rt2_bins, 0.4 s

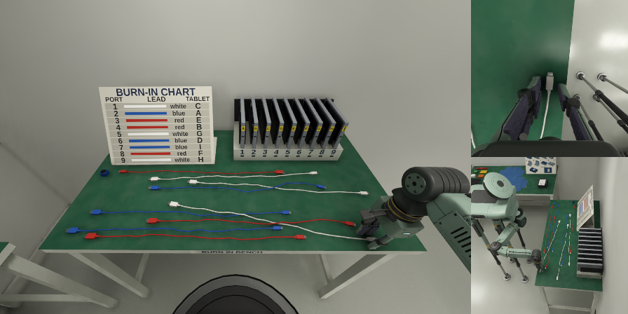R 467 -384 819, 0 0 -100, -100 -1 0, 29. Base. Head 0 43. Camera 238 0 1352, 73 0 -69, 0 -100 0

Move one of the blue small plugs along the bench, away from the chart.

0 130 134 149 128 128 128 194 128 128 128 128 128
